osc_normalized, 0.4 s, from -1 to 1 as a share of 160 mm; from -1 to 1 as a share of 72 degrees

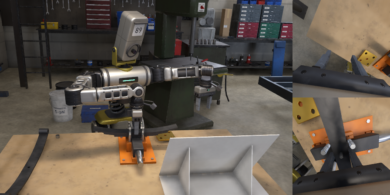R 375 -67 108, 0 0 -100, 95 -31 0, 44. L 390 330 181, 0 0 -100, 5 -100 0, 64. Base. Camera 1520 -584 720, -85 42 -33, 43 90 3

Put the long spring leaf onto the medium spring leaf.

[0.000, 0.000, -0.019, 0.000, 0.000, 0.000, -0.06, 0.000, 0.000, 0.000, 0.000, 0.000, 0.000, -0.16, 0.000, 0.000, 0.000]
